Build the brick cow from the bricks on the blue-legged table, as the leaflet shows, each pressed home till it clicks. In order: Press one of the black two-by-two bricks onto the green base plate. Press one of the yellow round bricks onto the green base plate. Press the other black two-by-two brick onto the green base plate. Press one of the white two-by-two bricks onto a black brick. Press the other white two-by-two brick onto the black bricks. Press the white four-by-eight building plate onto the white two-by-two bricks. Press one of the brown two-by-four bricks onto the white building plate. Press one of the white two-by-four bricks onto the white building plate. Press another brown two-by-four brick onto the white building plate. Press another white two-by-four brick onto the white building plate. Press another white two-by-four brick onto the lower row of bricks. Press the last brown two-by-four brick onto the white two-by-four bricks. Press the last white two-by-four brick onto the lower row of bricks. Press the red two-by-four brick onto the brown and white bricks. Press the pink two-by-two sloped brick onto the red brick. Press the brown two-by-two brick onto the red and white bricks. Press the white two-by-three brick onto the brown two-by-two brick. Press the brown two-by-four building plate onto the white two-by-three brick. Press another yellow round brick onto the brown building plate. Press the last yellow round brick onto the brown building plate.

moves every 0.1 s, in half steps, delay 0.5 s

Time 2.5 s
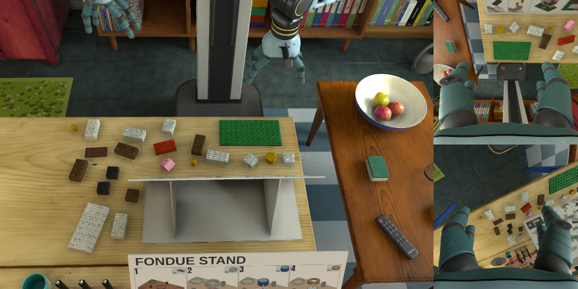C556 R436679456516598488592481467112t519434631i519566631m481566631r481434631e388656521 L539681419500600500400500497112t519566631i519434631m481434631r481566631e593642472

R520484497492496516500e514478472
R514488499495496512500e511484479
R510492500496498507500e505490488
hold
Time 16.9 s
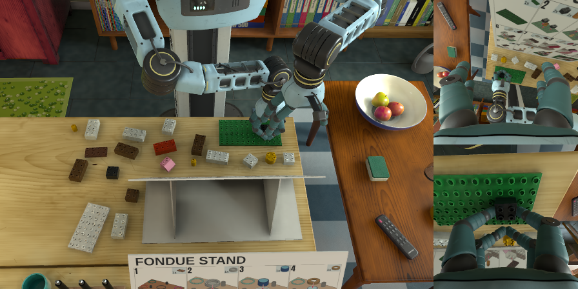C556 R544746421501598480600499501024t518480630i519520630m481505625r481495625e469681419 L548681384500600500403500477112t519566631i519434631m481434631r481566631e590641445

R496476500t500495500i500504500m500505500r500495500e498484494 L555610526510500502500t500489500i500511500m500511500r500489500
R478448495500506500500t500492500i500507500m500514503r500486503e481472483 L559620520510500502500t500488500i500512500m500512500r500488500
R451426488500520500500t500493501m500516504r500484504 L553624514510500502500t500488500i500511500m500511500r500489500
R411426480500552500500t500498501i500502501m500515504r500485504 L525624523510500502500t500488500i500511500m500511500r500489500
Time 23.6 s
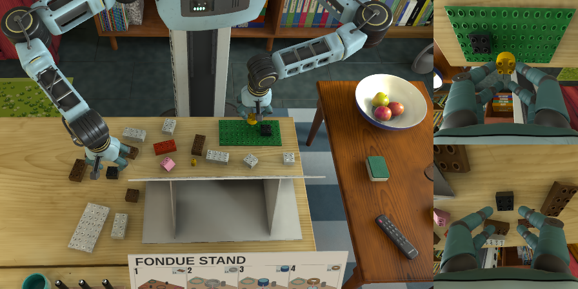C556 R432741391502598521400500507039t518472631i519528631m481528631r481472631e387669440 L533739437500598520400501498027t519521631i519478631m481489628r481511628e602668453

hold
hold
L502500502t500486495i500523491m500511495r500489495
L502502502t500475489i500537480m500524485r500475485
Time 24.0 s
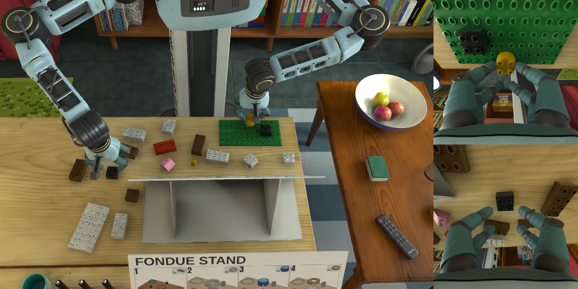C556 R432741391502598521400500507039t518472631i519528631m481528631r481472631e387669440 L532743438500598521400500499027t519521631i519478631m481489628r481511628e602671453

Lt500469484i500545470m500531477r500469477
L502502502i500545469m500527479r500473479
Lt500469484i500546468m500528479r500473479
Lr500473480
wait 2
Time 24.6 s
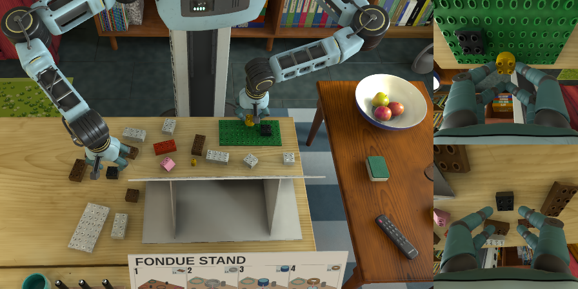C556 R432741391502598521400500507039t518472631i519528631m481528631r481472631e387669440 L532743438500598521400500499025t519520630i519479631m481495626r481505626e602671453

L498500502500498498500
L498500504
L498502504502498498500
L500504502
L500506502
L502508502
L502512502
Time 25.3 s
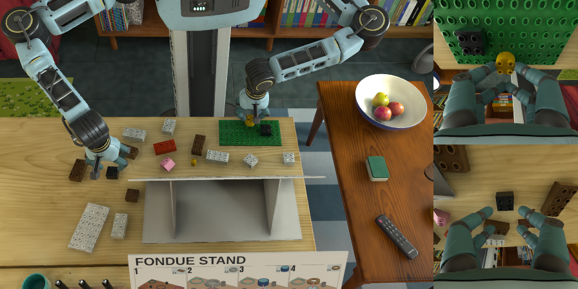C556 R432741391502598521400500507039t518472631i519528631m481528631r481472631e387669440 L532743438500598521400500498024t519519630i519479631m481495626r481505625e601671453

L502514502
L500516504
L500518504
L500518504
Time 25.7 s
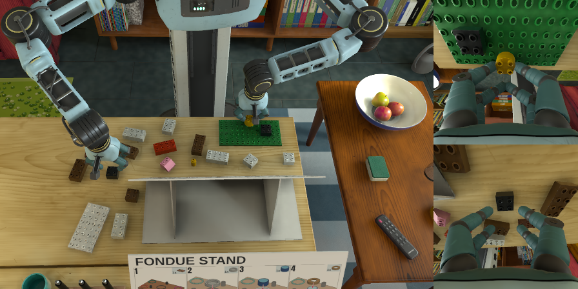C556 R432741391502598521400500507039t518472631i519528631m481528631r481472631e387669440 L531744438501598522400501498024t519519630i519479631m481495626r481505625e601671452

L502518504
hold
hold
R502502502500496500500 L502508502t500471486i500543473m500525482r500475483
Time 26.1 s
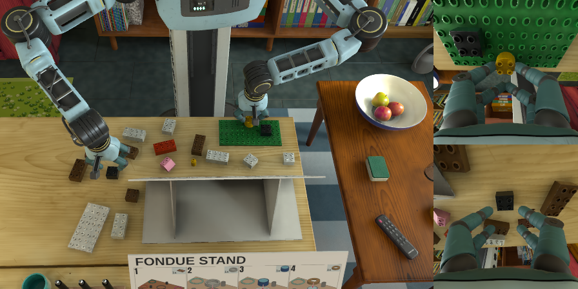C556 R432741391502598520400500507039t518472631i519528631m481528631r481472631e387669440 L531745439501598522400501498024t518519630i519479631m481495626r481505625e600672452

R504506504500492500500 L502500502t500480492i500532485m500517490r500483490
R504516504 L502498502t500493498i500512497m500506497r500494497
R502522504 Lt500501500i500499500m500499500r500501500
R500524502500498500500 Lt500503500i500497500m500497500r500503500
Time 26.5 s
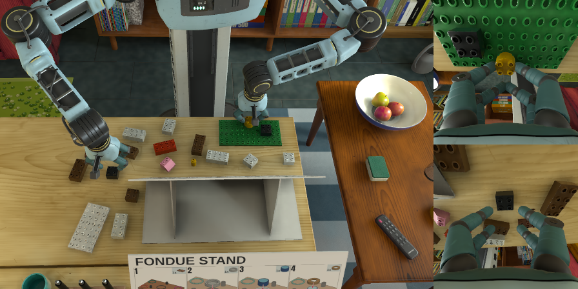C556 R432741391502598520400500507039t518472631i519528631m481528631r481472631e387670440 L531746439501598521400502498024t518519630i519479631m481495626r481505625e600672452

R500522502 Lt500504500i500495500m500496500r500504500
R502516502 Lt500508501i500493500m500485503r500514503
R502510504t500505500i500494500m500495500r500505500 Lm500483504r500516504
Lt500503501i500498500m500484504r500515504
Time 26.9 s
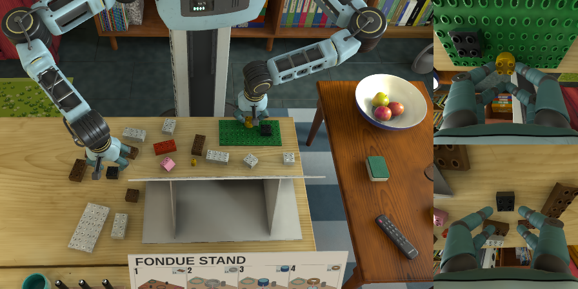C556 R432742392501598521400500504039t518472631i519528631m481528631r481472631e387670440 L531746438501598521400501498025t518520630i519479631m481495626r481505626e600672452

Rt500505500m500495500r500505500 Lm500490502r500510502
R500500502t500501500i500498500m500499500r500501500 Lm500494501r500506501
Rt500504499i500493498m500494499r500506499 Lr500504501
Rt500506498i500489496m500490497r500510497
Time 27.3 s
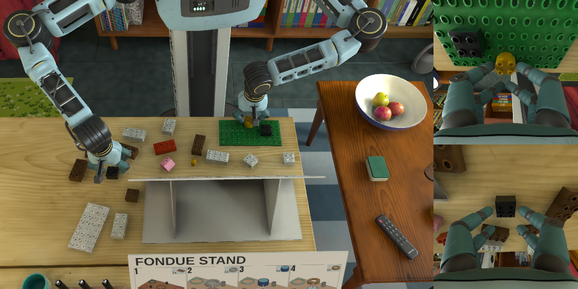C556 R432746391501598521400500503039t518472631i519528631m481528631r481472631e388671439 L531746438501598522400501498035t518525630i519474631m481489627r481511627e600672452

R502496502i500490497 L500498502
R502488502t500507498i500490497m500493498r500507498 L502490502
R506476504500498500500 L506476500498500502500
R529454513500490500500 L524450491
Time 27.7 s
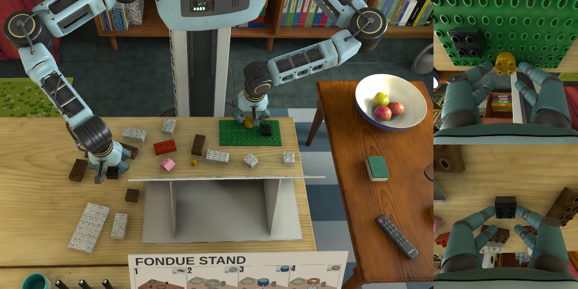C556 R432747392501598521400500503030t518477631i519523631m481523631r481477631e388671440 L531746439501598522400501498040t518528631i519472631m481474631r481525630e600672452

R559434526500478500500 L549430478
R598436540500456502500 L584428460
R624448551500438502500 L614440445
R643466558500424500500 L633458434
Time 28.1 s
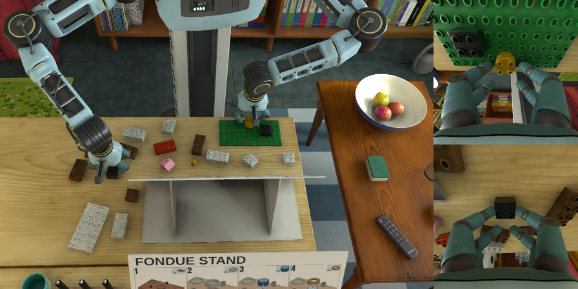C556 R432746392501598521400500503027t518478630i519521631m481514628r481486628e388671440 L531745439501598522400501498040t518528631i519472631m481473631r481528631e601672452

R649478562500420500500 L639472432
R649488564502418500500e599530426 L633484434
R649494564502416500500e615530427 L622496443500500500500
R649496564502416498500e627526433 L598510454
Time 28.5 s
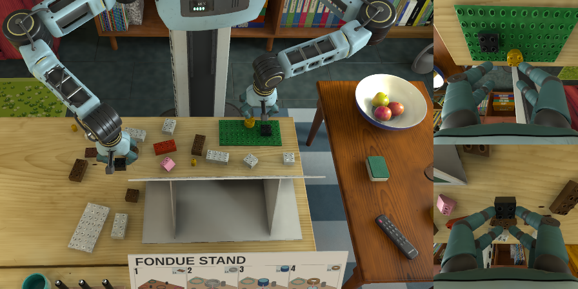C556 R440737395498598520400500491027t518478630i519521631m481513628r481488628e389671438 L538735435500598521400500498040t518528631i519472631m481473631r481528631e606667456

R649498564500418498500e640518440 L571520467
R649504564500418498500e648500448 L541522482500500498500
R645510562500418498500e652494461 L518518493
R633520558500418498500e645498478
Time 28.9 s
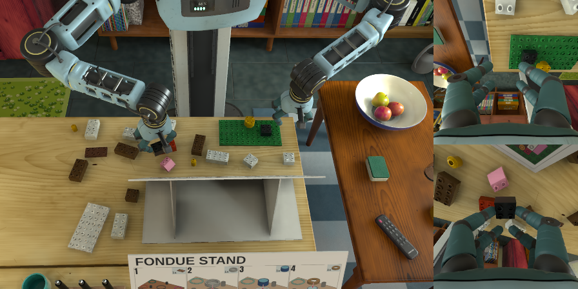C556 R465733405488598517415499447027t518478630i519521631m481513628r481488628e402676426 L561729423499598522400499497040t518528631i519472631m481473631r481528631e615662465

R616530553500424498500
R588538540500442498500
R559542528500464498500
R531536515500482498500
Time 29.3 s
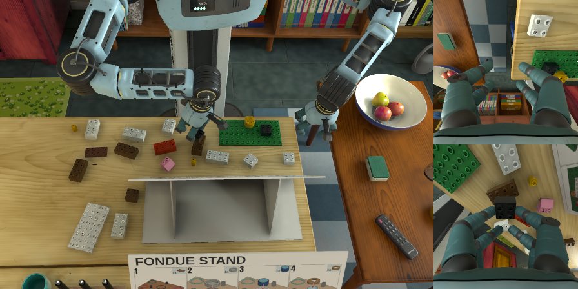C556 R491733415481598510451500413027t518478630i519521631m481513628r481488628e425679415 L575732416499598522400499497040t518528631i519472631m481473631r481528631e616663468

R510524506
R502512502
hold
hold
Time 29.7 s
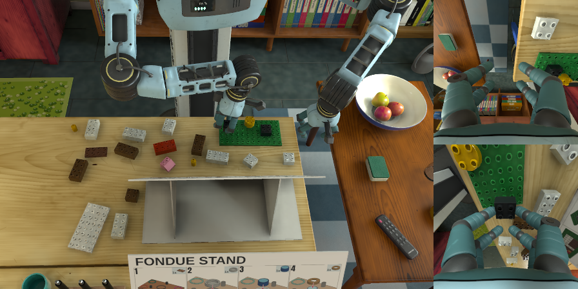C556 R512737424478598501493500400027t518478630i519521631m481513628r481488628e448680413 L576733416499598522400500497040t518528631i519472631m481473631r481528631e616663468

hold
hold
hold
R496500500 L496498500
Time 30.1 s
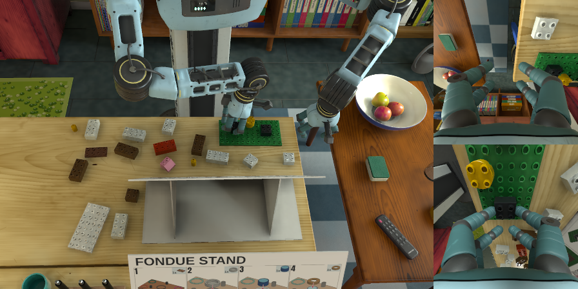C556 R516742426478598499501500400027t518478630i519521631m481513628r481488628e453681414 L576733416499598522400500497040t518528631i519472631m481473631r481528631e616663468

R494500500
R494500500 L496498500
hold
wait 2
Rt500510498i500486496m500496499r500504499
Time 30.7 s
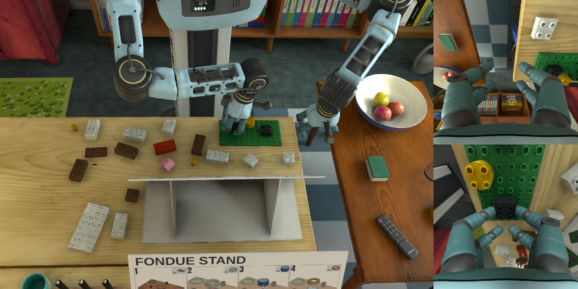C556 R516743425479598499501500400027t518478630i519521631m481513628r481488628e452682414 L576733416499598522400500497040t518528631i519472631m481473631r481528631e616663468

R498502502t500519493i500472488m500482491r500518491
Rt500529486i500458475m500469480r500531480
Rt500530484i500456471m500471479r500529479
R498500500t500531484i500454470m500473480r500527480
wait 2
